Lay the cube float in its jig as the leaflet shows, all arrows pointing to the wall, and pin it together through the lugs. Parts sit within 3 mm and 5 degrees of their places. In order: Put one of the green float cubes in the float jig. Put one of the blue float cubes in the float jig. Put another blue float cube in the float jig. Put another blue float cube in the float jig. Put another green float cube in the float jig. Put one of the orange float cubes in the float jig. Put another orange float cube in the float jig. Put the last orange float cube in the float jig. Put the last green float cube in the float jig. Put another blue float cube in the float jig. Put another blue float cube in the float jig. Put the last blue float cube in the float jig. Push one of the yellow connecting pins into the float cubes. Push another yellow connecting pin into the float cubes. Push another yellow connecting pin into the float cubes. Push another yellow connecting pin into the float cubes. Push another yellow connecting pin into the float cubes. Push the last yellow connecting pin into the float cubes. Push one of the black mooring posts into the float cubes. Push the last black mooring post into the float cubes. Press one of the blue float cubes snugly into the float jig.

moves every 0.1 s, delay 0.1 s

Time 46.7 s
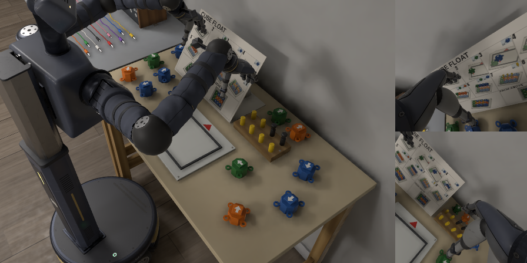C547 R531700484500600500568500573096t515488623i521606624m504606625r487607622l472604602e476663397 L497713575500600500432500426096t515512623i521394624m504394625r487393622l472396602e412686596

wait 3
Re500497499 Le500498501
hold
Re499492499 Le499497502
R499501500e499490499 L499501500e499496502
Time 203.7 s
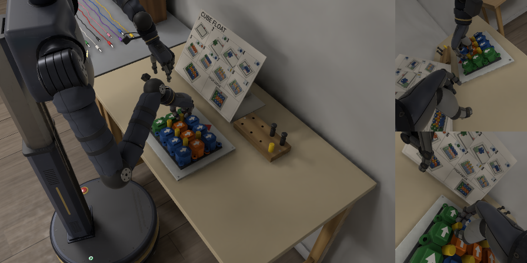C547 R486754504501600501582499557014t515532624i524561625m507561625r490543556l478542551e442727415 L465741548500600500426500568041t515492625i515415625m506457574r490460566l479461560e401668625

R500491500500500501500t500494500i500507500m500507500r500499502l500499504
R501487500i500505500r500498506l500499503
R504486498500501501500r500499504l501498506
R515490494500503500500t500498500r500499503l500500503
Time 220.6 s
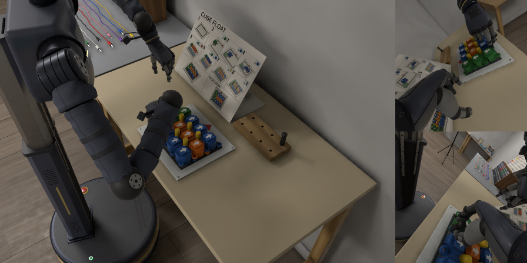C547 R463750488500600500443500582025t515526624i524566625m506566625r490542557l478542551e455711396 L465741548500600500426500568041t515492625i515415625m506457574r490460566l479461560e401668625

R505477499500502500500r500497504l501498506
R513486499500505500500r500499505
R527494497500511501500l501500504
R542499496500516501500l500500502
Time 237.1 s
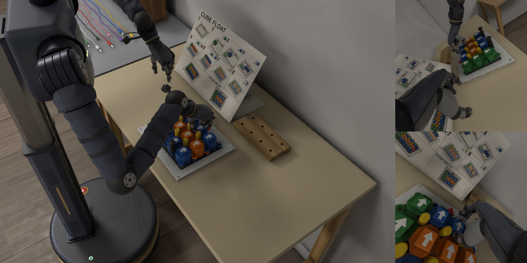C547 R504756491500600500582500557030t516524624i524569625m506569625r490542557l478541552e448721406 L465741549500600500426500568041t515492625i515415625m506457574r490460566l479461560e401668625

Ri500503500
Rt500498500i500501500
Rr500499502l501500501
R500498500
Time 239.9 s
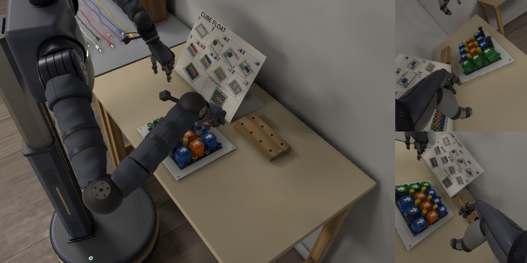C547 R509716451500600500550500587062t515508624i524585625m506585625r490540566l479539560e449684369 L465741549500600500426500568041t515492625i515415625m506457574r490460566l479461560e401668625

hold
hold
hold
hold
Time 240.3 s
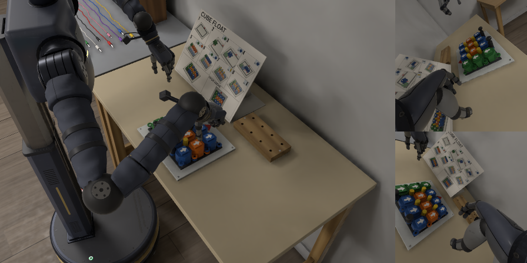C547 R509716451500600500550500587062t515508624i524585625m506585625r490540566l479539560e449684370 L465741549500600500426500568041t515492625i515415625m506457574r490460566l479461560e401668625

done
